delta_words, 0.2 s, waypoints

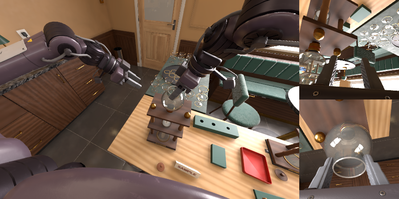R 100 274 277, -30 94 18, -52 0 -85, 52. L -55 301 366, 70 71 11, -15 0 99, 40. Base. Head 11 49. Camera 745, 0 76 65, 100 0 0

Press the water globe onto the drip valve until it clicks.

R right 1 down 2 tipright 1 close 10 L right 1 down 1 tipaway 0 B500500500
